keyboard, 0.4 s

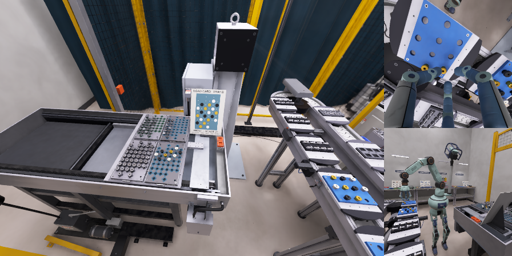R 685 546 83, -1 100 0, 9 0 100, 29, tips 0 -23 146, 20 11 146, -20 11 147. Base. Camera 626, 0 66 75, 100 0 0

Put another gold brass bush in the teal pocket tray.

> d11 f12 s8
